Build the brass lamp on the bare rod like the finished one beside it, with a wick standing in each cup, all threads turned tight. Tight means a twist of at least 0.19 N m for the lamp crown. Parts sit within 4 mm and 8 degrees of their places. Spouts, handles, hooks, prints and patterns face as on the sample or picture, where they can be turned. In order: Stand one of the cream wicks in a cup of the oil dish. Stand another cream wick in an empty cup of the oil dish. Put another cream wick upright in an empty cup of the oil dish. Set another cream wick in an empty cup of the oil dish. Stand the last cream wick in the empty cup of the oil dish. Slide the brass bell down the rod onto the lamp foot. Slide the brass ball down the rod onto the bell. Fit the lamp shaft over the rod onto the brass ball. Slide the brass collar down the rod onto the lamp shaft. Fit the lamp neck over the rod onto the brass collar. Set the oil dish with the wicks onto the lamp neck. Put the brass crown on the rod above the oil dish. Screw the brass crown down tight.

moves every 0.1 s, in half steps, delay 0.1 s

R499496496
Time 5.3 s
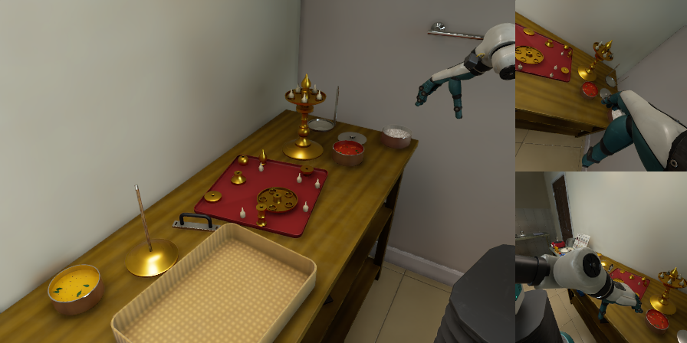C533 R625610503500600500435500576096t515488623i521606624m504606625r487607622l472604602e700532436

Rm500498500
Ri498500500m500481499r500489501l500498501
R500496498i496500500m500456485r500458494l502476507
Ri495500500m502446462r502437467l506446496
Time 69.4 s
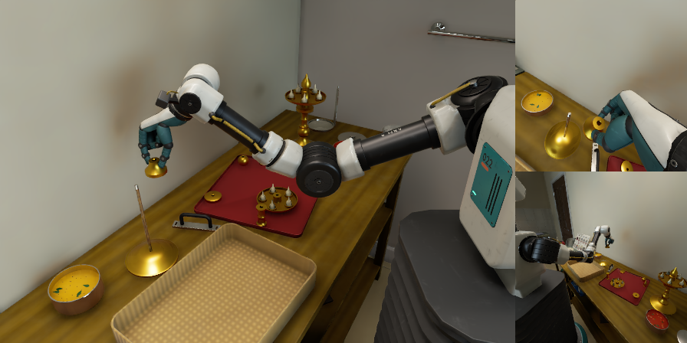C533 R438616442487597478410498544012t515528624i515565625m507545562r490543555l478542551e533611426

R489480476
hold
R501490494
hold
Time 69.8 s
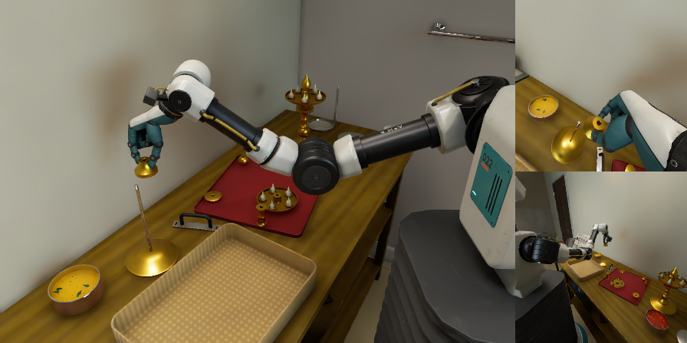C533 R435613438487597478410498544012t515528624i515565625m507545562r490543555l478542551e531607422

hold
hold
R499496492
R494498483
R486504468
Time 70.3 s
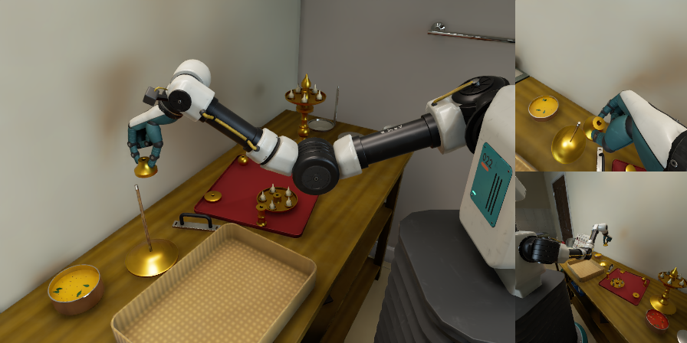C533 R435613437487597478410498544012t515528624i515565625m507545562r490543555l478542551e531607422

R482508459
R483514461
R488516472
R496518485
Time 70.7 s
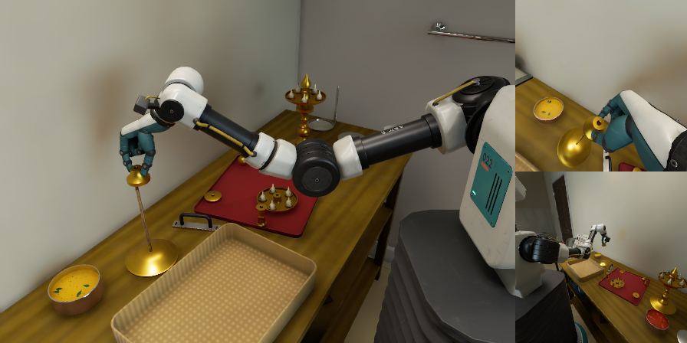C533 R431616430487597478410498544012t515528624i515565625m507545562r490543555l478542551e530606417

R501524494
R502536498
R502548498
R502566498
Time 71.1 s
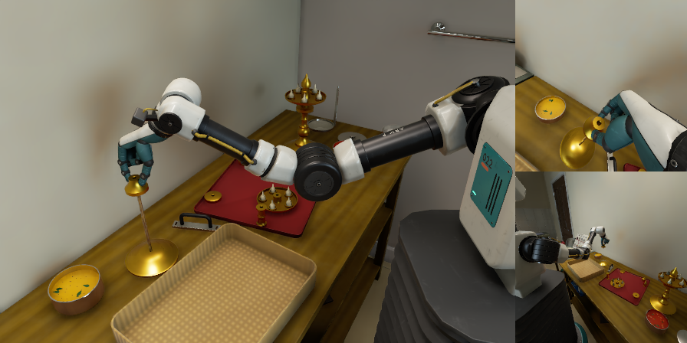C533 R430622430487597478410498544012t515528624i515565625m507545562r490543555l478542551e532609417

R502578498
R504588499
R504590499
R502592498
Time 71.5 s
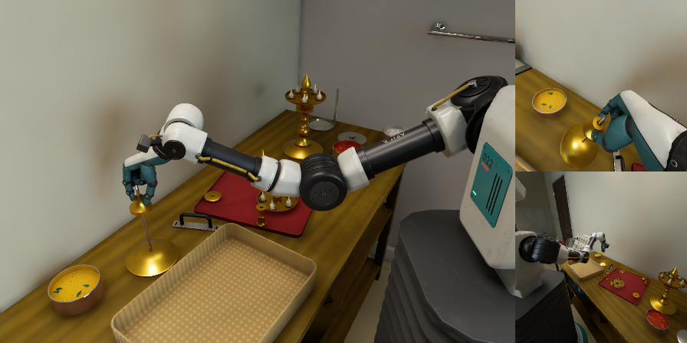C533 R431638429487597478410498544012t515528624i515565625m507545562r490543555l478542551e535616417

R502590498
R502588498
R504582499
R502570498
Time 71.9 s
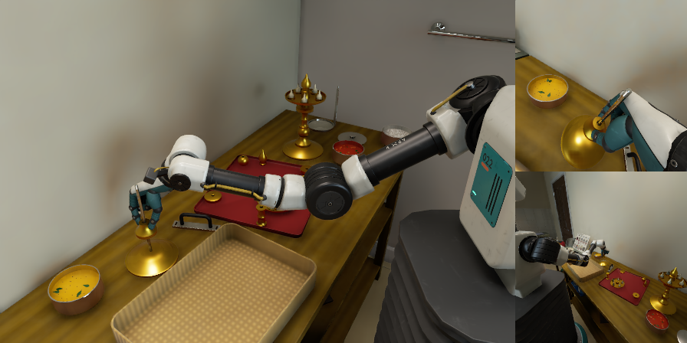C533 R430654429487597478410498544012t515528624i515565625m507545562r490543555l478542551e538620417

R502554498
R502534498
R504520499500500500500t503523492i504477491
R504508499t501508498i501492498
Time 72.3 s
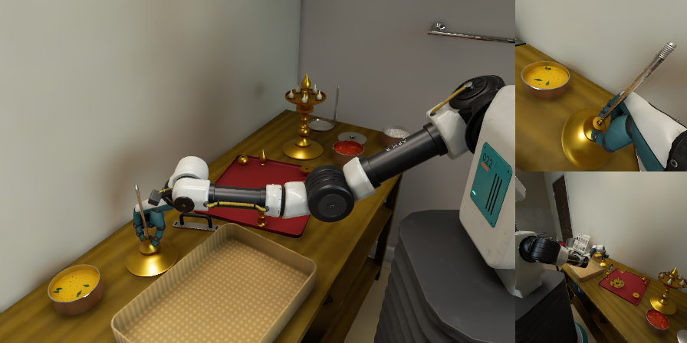C533 R430667429487597478410498544012t515528624i516565625m507545562r490543555l478542551e539622417

R502500498t500499500i500501500
Rt500497500i499503500
Rt500495500i500504500
Rt500493500i500507500m500499505r500498504l500498504
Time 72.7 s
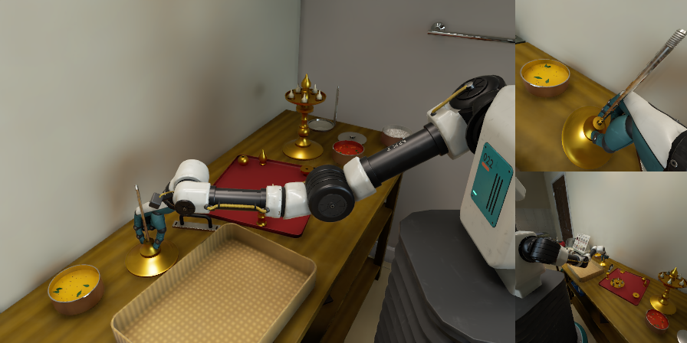C533 R431668430487597477410498544017t515525624i516568625m507545562r490543555l478542551e538621417

Rm500498507l500499503
Rt500498500i500502500m500499508r500498507l501498506
Rm500500506r500500504l501499504
Rm500500504r500500502l500500503
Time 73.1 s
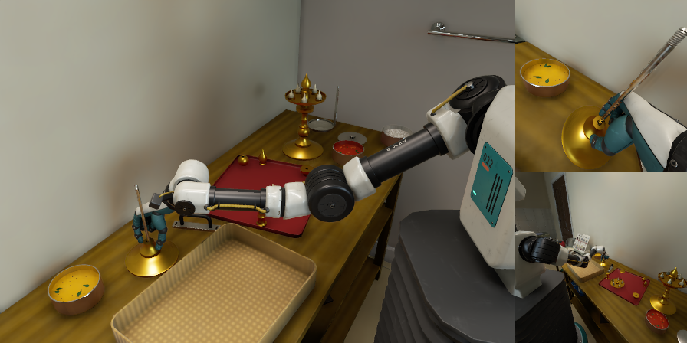C533 R431668430487597477410498544024t515519624i516574625m507543569r490541560l478540555e538621417

Ri499500500m500500503r500500502l500500502
Rr500500502
Rr500500502
Rr500500502l501500501
R506492503
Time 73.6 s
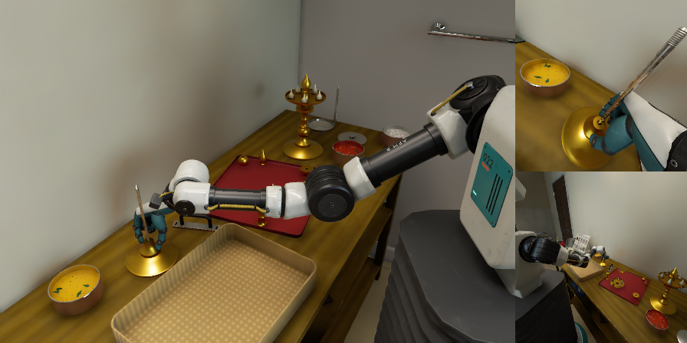C533 R431668430487597477410498544024t515520624i515574625m507543574r490541565l478539559e538621417

R510486514r500499501
R519476535t500496500i500504500
R532468559
R543468583500504500500
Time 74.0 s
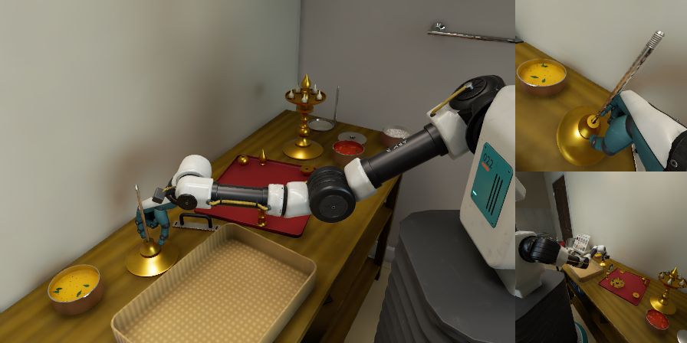C533 R433665435487597477410498544028t515517624i515577625m507543574r490540566l479539560e541624421

R551476598500506500500
R556488605500510500500
R557494607500514500500
R558496605500516500500
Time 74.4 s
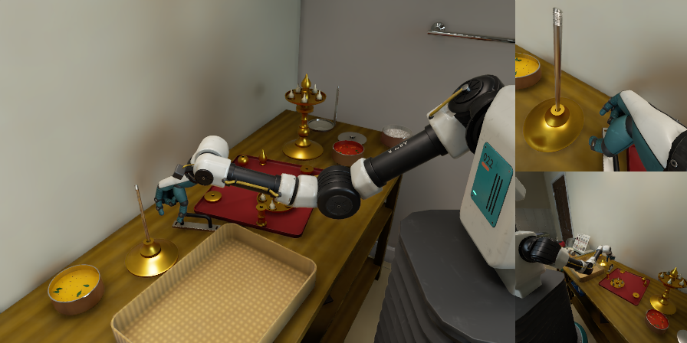C533 R442662452486597478412498548029t515516624i515578625m507543574r490540566l479539560e546630429

R557494607500518500500
R557494607498518500500
R555494607498520500500
R555494607500522500500
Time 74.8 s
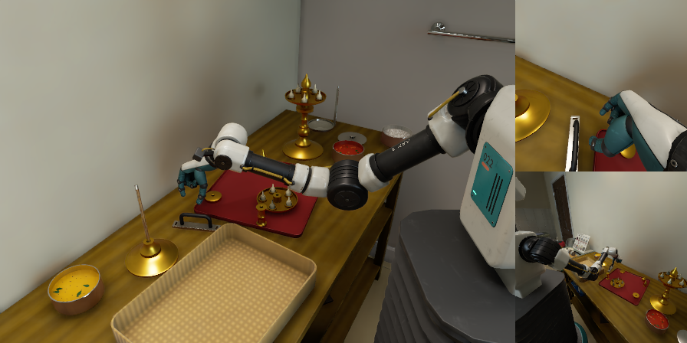C533 R452662473483596479418498558029t515516624i515578625m507543574r490540566l479539560e554634443

R557496607500522500500
R556494605500522500500
R558494605498522500500
R555494607500522500500
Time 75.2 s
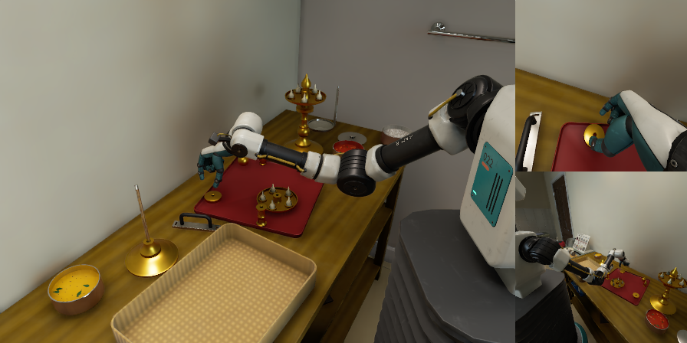C533 R462662493480596481427499569029t515516624i515578625m507543574r490540566l479539560e563634456

R557494607500522500500
R556496605500522500500
R557494607500522500500
R556496605500518500500
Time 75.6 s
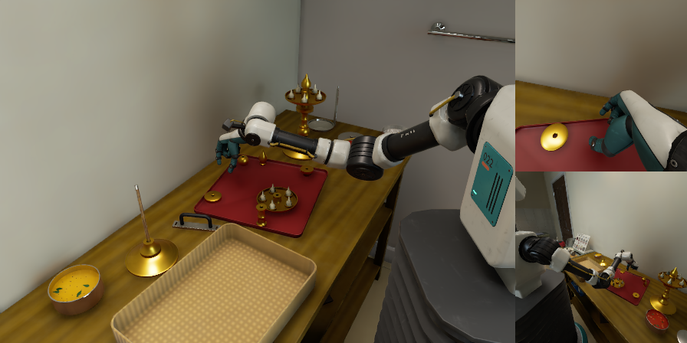C533 R474662516478596484440499580029t515516624i515578625m507543574r490540566l479539560e573629471

R556496605500516500500
R554502601500514500500
R553508596500514500500
R544516577500512500500
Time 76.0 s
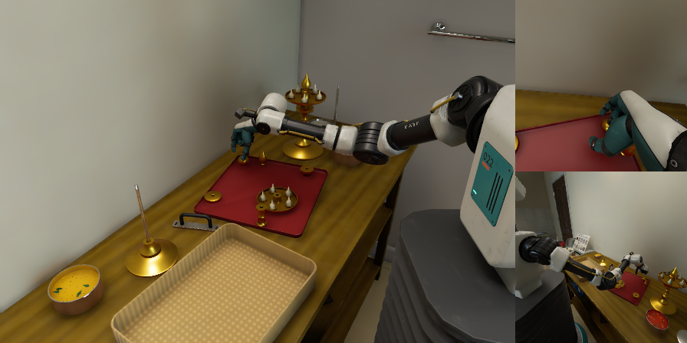C533 R484663536476596486448500585029t515516624i515578625m507543574r490540566l479539560e577623479

R527518548500510500500
R513514522500508500500
R505506505
hold
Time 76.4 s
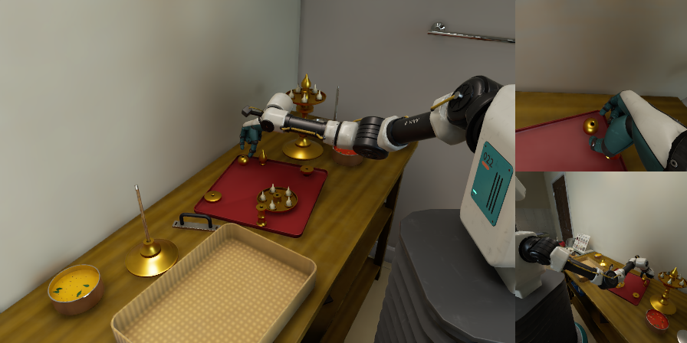C533 R487666543475596486452500588029t515516624i515578625m507543574r490540566l479539560e577622480

hold
hold
R496504499
R490514499
R486528496
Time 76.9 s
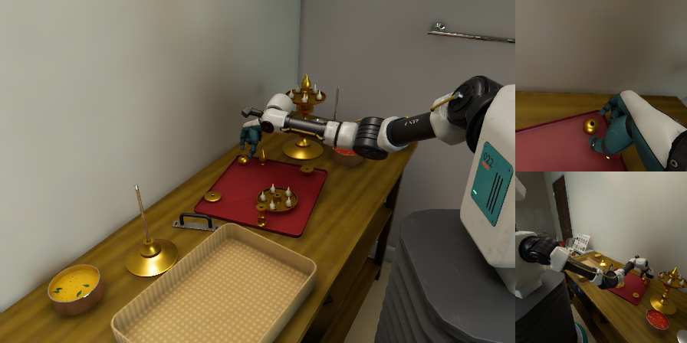C533 R487667544476596487452500588029t515516624i515578625m507543574r490540566l479539560e575622478

R488534496502500498500
R494536497
R500528498
hold
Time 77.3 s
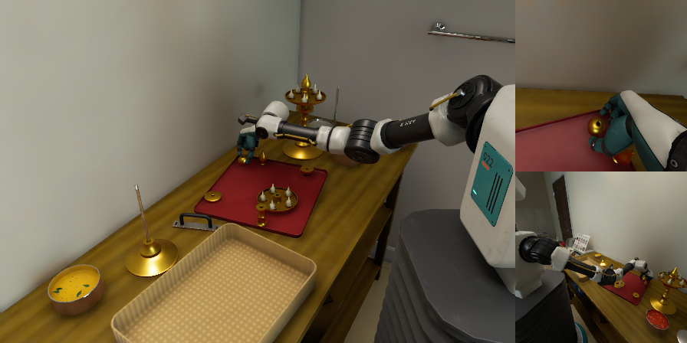C533 R484674543476596487452500588029t515516624i515578625m507543574r490540566l479539560e569622475

R505502497
hold
Rt500505500i500495500
hold
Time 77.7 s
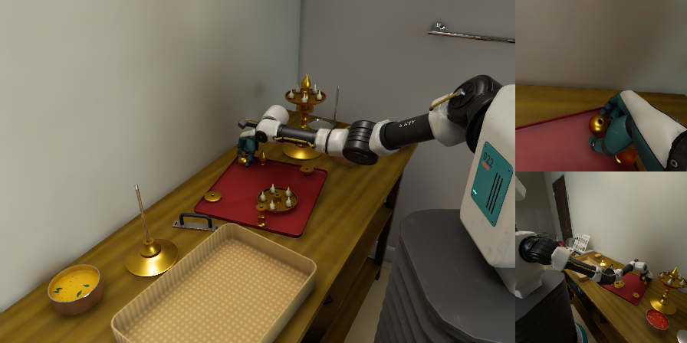C533 R484676543476596487452500588028t515517624i515576625m507543574r490540566l479539560e569623475

Rt500505500i500495500
Rt500503500i500495500
Rt500503500i500495500
Rt500499500i500499500
Rt500505499i501494498m500500499r500500499l500500499
Rt501512498i502488497m500500497r500500497l500500497
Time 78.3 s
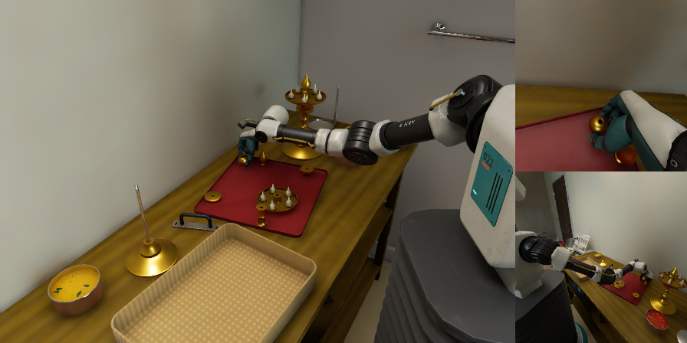C533 R484676543476596487452500588021t515521624i515571626m507543574r490540566l479539560e569623475

Rt501517497i502484496
Rm500500497r500500497l501501497
Rt501516496i502484496m500500497r500500497
Ri502483496m500500497l501501498
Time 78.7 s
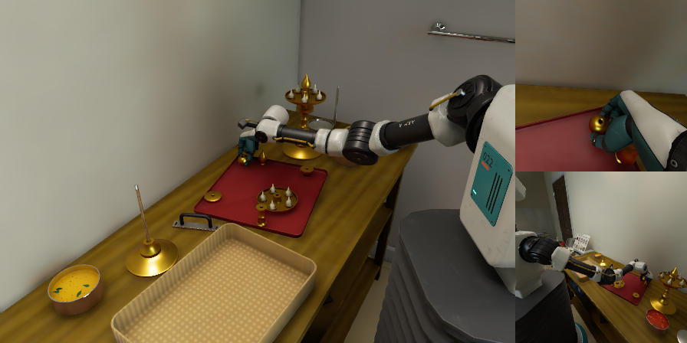C533 R484676543476596487452500588018t515523624i515570625m507543570r490540562l479540556e569623475

Rm500500497r500500497l500500498
Rm500500497l500500498
Rm500500497r500501497l500500498
hold
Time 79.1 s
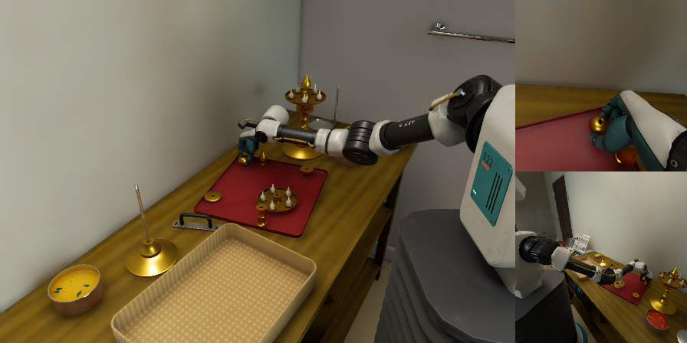C533 R484676543476596487452500588019t515523624i515569625m507543566r490540559l479540553e569623475

R504492499m500501497r500501498l500501498
hold
hold
R503480496i503484496m500501499r500501499l500501499
R501466494
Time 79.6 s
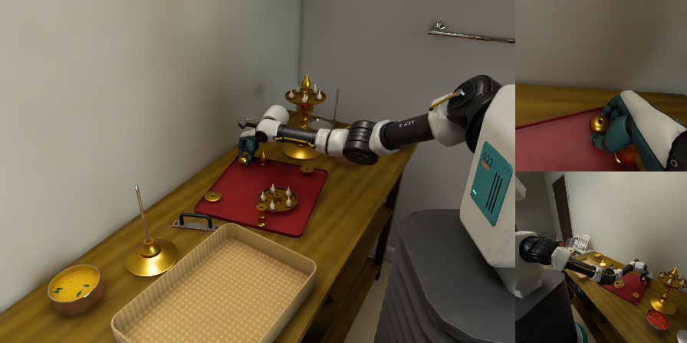C533 R485676544476596487452500588019t515523624i514569625m507544563r490541557l478541551e570623475

R496446483
R489432464500498502500r499502499
R475430436500494502500
R464436414500492500500
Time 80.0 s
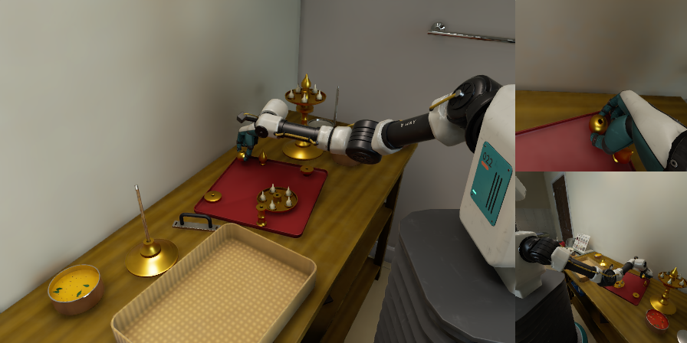C533 R483667540476596487452500588020t515523624i515569625m507545562r490543556l478542551e574623477

R456446401500492500500
R452446396500490500500
R454446398500488500500
R454444396498488500500
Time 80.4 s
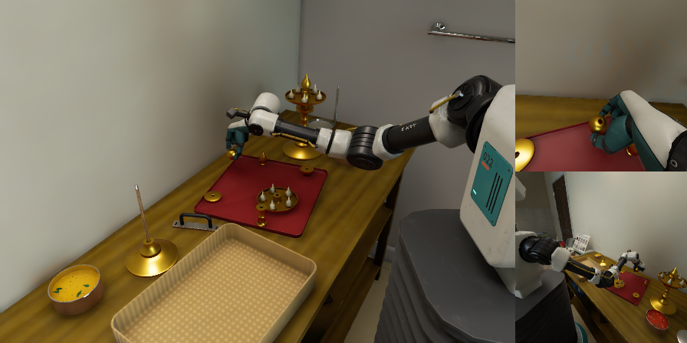C533 R476658524477596486448499585019t515523624i515569625m507545562r490543555l478542551e571626473

R454446398498488500500
R454448398500486500500
R454446398500486500500t503516497
R454446398500486500500
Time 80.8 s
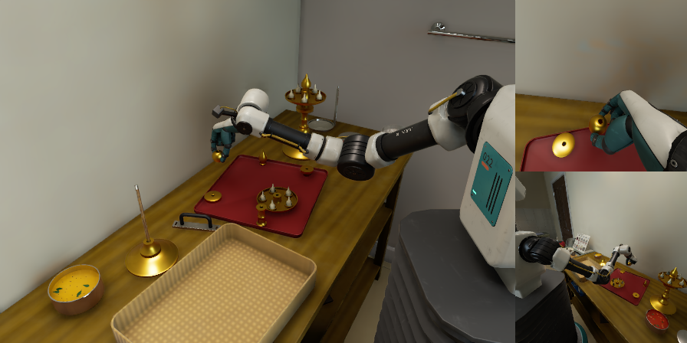C533 R466649505478596484441500581019t515523624i515569625m507545562r490543555l478542551e564628464

R456446399500486500500
R454446398500486500500
R454446398500486500500
R454446398498486500500
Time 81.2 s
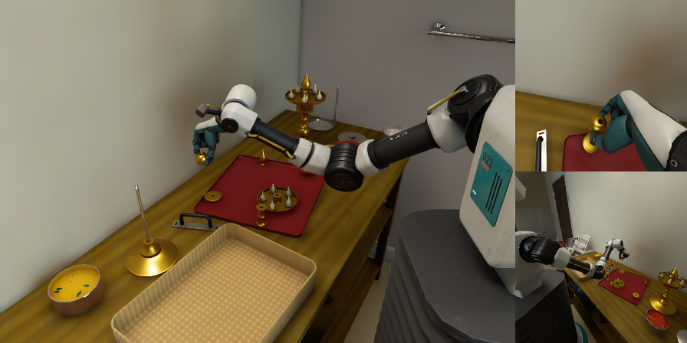C533 R458640486480596482434500575020t516523624i515569625m507545562r490543555l478542551e553628452

R456448399500486500500
R456446399500488500500
R454446398500488502500
R454446398500488500500
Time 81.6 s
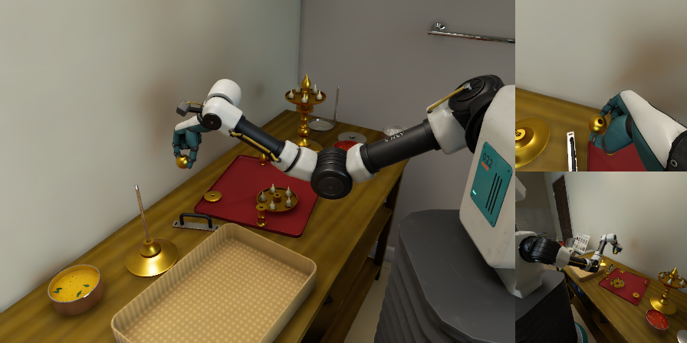C533 R447629465482596480427500568020t516523624i515569625m507545562r490543555l478542551e541621435

R456446399500488500500
R456446401500490500500
R459450405500492502500
R463456416500494502500
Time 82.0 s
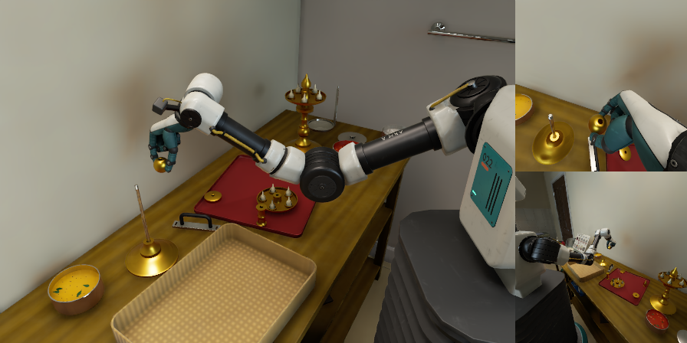C533 R438621446483596479422500563020t516523624i515569625m507545562r490543555l478542551e533612423

R474466440
R485476462500498500500
R495486481t501516496
hold
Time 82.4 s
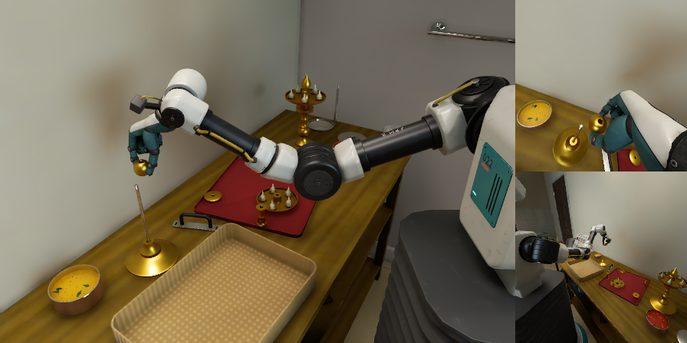C533 R433616436484596479421500561020t516523624i515569625m507545562r490543555l478542551e531607418

hold
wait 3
R502496498
R502498498
hold
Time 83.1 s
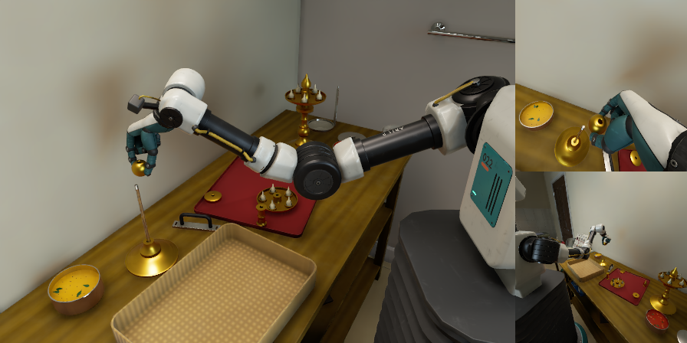C533 R433615435484596478421500561020t516523624i515569625m507545562r490543555l478542551e531607417

hold
hold
R499496490
R497500479
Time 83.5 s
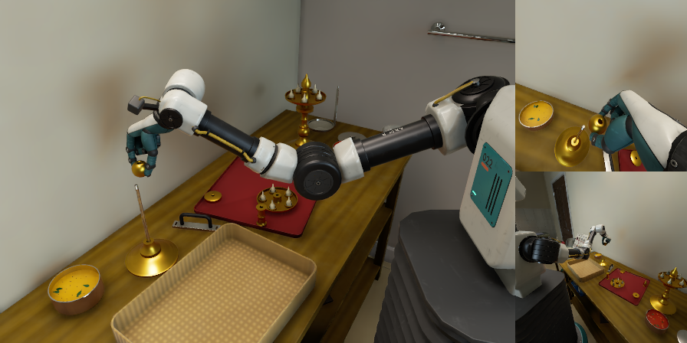C533 R433616435484596478421500561020t516523624i515569625m507545562r490543555l478542551e531607417

R492506469
R491512466
R493520475
R498524488
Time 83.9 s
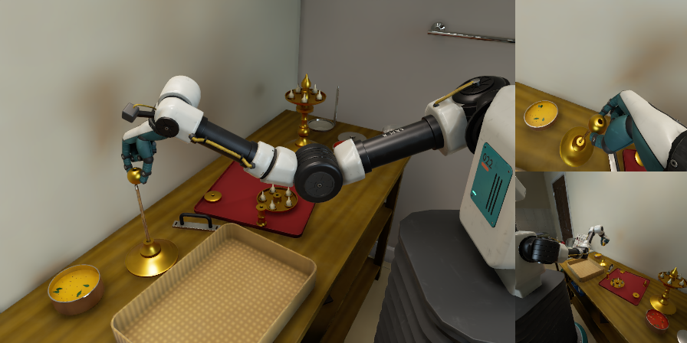C533 R431619430483596479421500561019t516523624i515569625m507545562r490543555l478542551e531607414

R503536496
R504542501
R504562499
R502578498
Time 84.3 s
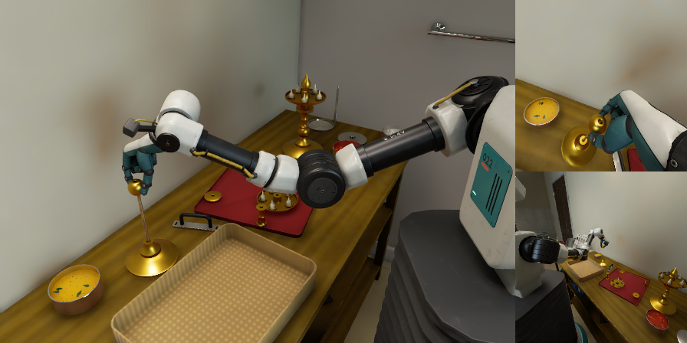C533 R431628430484596478421500561019t516523624i515569625m507545562r490543555l478542551e533611414

R502592498
R502596498
R504598499
R502592498
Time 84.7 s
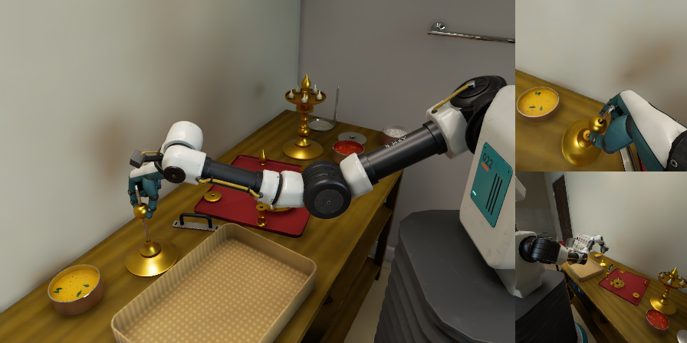C533 R431646429484596478421500561019t516523624i515569625m507545562r490543555l478542551e536618414

R502580498
R502564498
R502542498t500516496
R504526499t500512497i501488497
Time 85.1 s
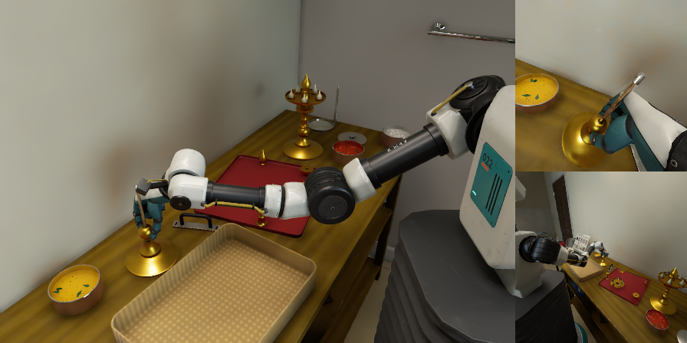C533 R431660430484596478421500561019t516523624i515569625m507545562r490543555l478542551e538620414

R502510498t500504499i500496499
Rt501499500i500501500
Rt501497500i501503500
Rt501495500i501505500
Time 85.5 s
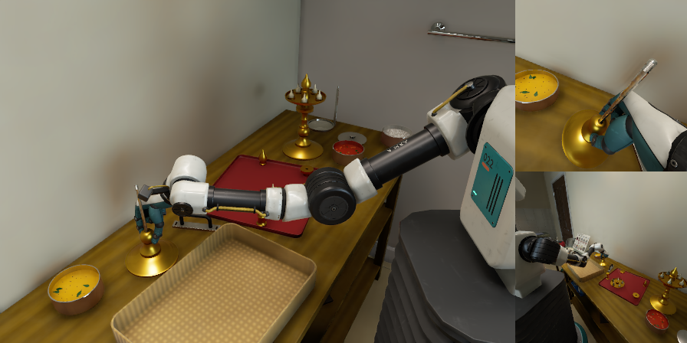C533 R431662430483596478421500561022t516521624i515571625m507545562r490543555l478542551e538621414

Rt500493500i500507500m500499505r500498504l501498503
Rt499495500m500498507l500499503
Rt499498500m500498507r500498507l501498506
Rm499500506r500500504l500499503
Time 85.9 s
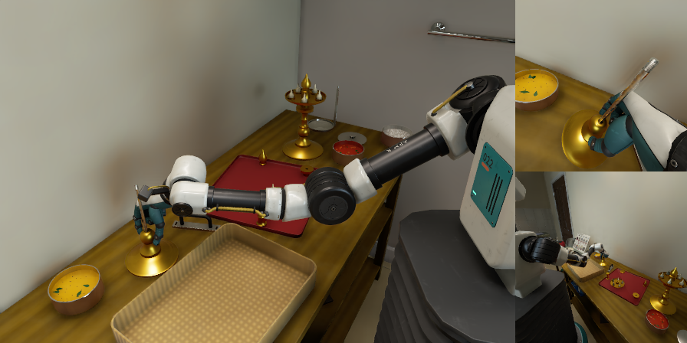C533 R431662430483596478421500561031t516515624i515578625m507543569r490541560l478540554e538621414

Rm499500505r500500502
Rr500500502l500500502
hold
Rr500500502
Rr500500502l501500501
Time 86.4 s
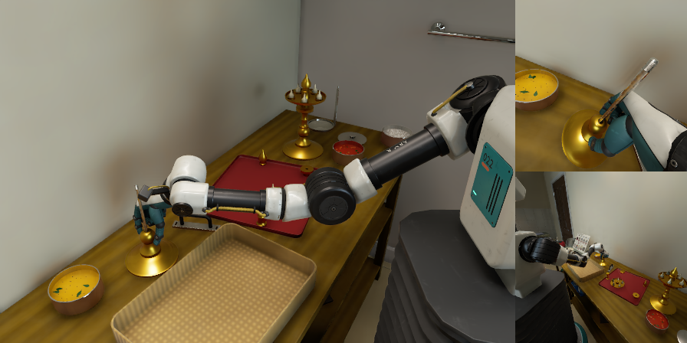C533 R431662430484596478421500561031t515515624i515578625m506543574r490541564l478540558e538621414

R506492501l501500501
R513486510
R529476526t500505500i500495500r500499501l500499501
R548466543
R575470553498500502500
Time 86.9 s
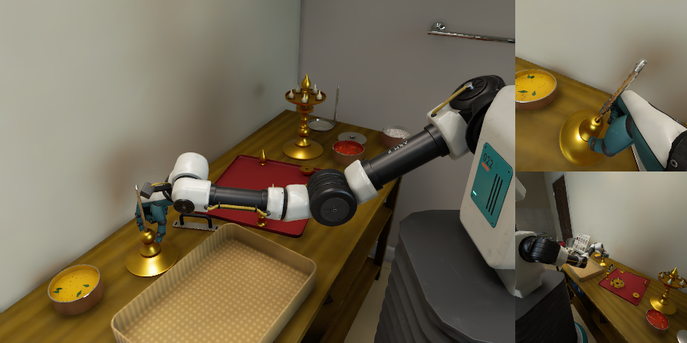C533 R434660433483596478421500561027t515517624i515576625m506543574r490540566l478539559e542626416

R596482552495500503500t500504500i500496500r500500499l501500500
R610496548495500503500t500501500i500499500r500501500
R613500544493498503500t500505499i500494499m500500499r500500499
R615502545493498505500t499500500i499501500m500501500r500500501
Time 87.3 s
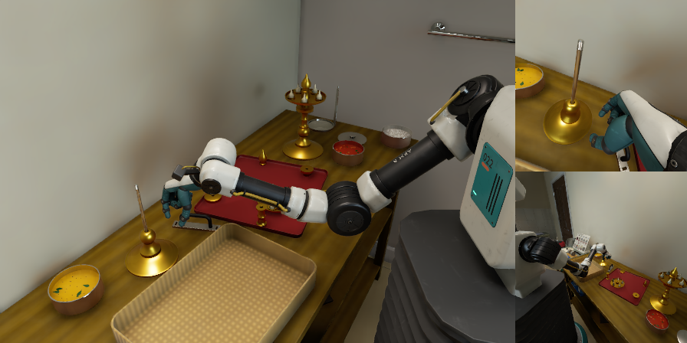C533 R448657441481595477421500561022t516521624i516572625m506543574r490540566l479539559e552637422

R615502545491500505500
R615504545491500505500m500500501
R615502545491500505500t500499500
R615504545491500507500
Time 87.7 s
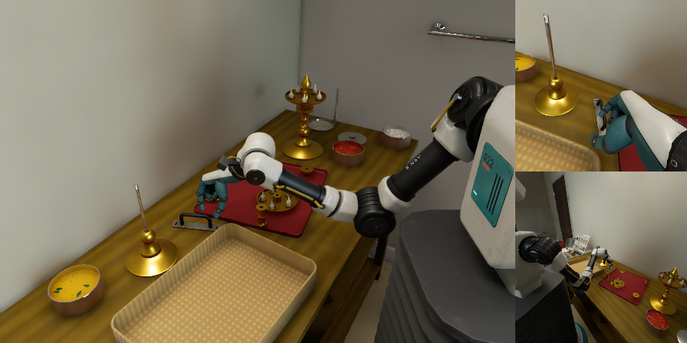C533 R472658451478593472421500561022t515521624i515573625m506544574r490540567l479539560e577649439

R615502545491500507500
R609502542493500505500
R598500538495500503500
R583500530496500501500
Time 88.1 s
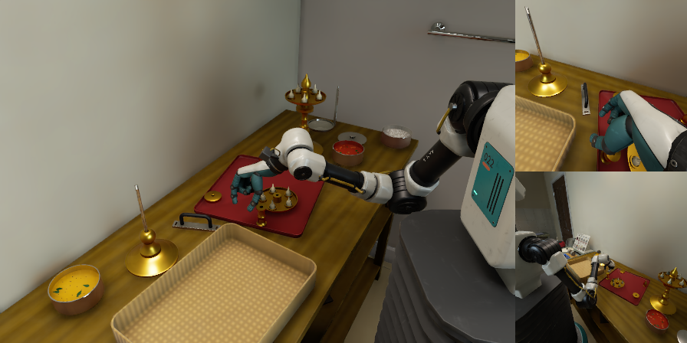C533 R491659459474591468421499561022t515521624i515573625m506543574r490540567l479539560e598647458

R560500521496498501500
R539498512
R518498505
hold
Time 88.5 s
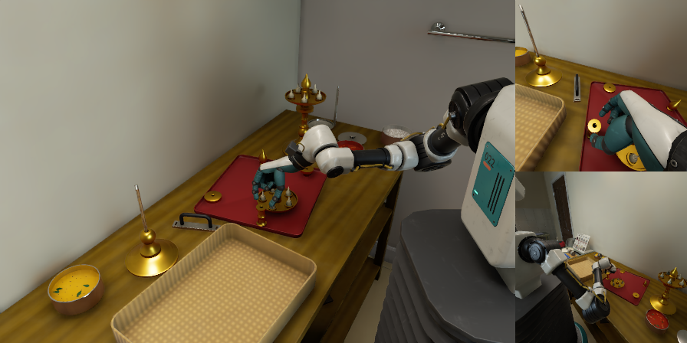C533 R504659464473590465421500561023t515521624i515573625m506543574r490540567l479539560e616628481

hold
hold
hold
hold
